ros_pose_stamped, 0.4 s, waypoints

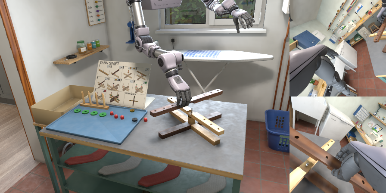R 563 -305 179, 0 0 -100, 100 -2 0, 29, tips 15 25 124, 22 69 125, 5 69 125, -13 69 122, -32 64 110. L 418 318 436, 42 2 -91, -80 47 -36, 96, tips 15 12 123, 26 -105 124, 5 -106 125, -16 -106 122, -40 -102 103. Base. Camera 1353 -1004 691, -78 47 -41, 55 84 -7
right_pose: {position: {x: 0.5631, y: -0.3045, z: 0.1791}, orientation: {x: 0.713, y: 0.702, z: 0.002, w: 0.001}}
right_gripper: {position: 0.0293}
right_thumb: {thumb_x: 0.0148, thumb_y: 0.0246, thumb_z: 0.1237}
right_index: {index_x: 0.0224, index_y: 0.0688, index_z: 0.1250}
right_middle: {middle_x: 0.0050, middle_y: 0.0691, middle_z: 0.1250}
right_ring: {ring_x: -0.0127, ring_y: 0.0689, ring_z: 0.1218}
right_little: {little_x: -0.0317, little_y: 0.0643, little_z: 0.1096}
left_pose: {position: {x: 0.4181, y: 0.3185, z: 0.4361}, orientation: {x: -0.503, y: 0.837, z: -0.101, w: 0.191}}
left_gripper: {position: 0.0960}
left_thumb: {thumb_x: 0.0150, thumb_y: 0.0120, thumb_z: 0.1231}
left_index: {index_x: 0.0259, index_y: -0.1054, index_z: 0.1244}
left_middle: {middle_x: 0.0050, middle_y: -0.1062, middle_z: 0.1253}
left_ring: {ring_x: -0.0161, ring_y: -0.1063, ring_z: 0.1217}
left_little: {little_x: -0.0397, little_y: -0.1020, little_z: 0.1032}
base: {forward: 0.0000, left: 0.0000, turn_left: 0.000}

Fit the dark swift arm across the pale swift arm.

right_pose: {position: {x: 0.5631, y: -0.3055, z: 0.1797}, orientation: {x: 0.713, y: 0.702, z: 0.002, w: 0.001}}
right_gripper: {position: 0.0149}
right_thumb: {thumb_x: 0.0220, thumb_y: 0.0740, thumb_z: 0.0975}
right_index: {index_x: 0.0204, index_y: 0.0408, index_z: 0.1140}
right_middle: {middle_x: 0.0050, middle_y: 0.0531, middle_z: 0.1190}
right_ring: {ring_x: -0.0117, ring_y: 0.0617, ring_z: 0.1197}
right_little: {little_x: -0.0321, little_y: 0.0642, little_z: 0.1096}
left_pose: {position: {x: 0.4184, y: 0.3181, z: 0.4364}, orientation: {x: -0.503, y: 0.837, z: -0.102, w: 0.191}}
base: {forward: 0.0034, left: 0.0773, turn_left: -0.073}
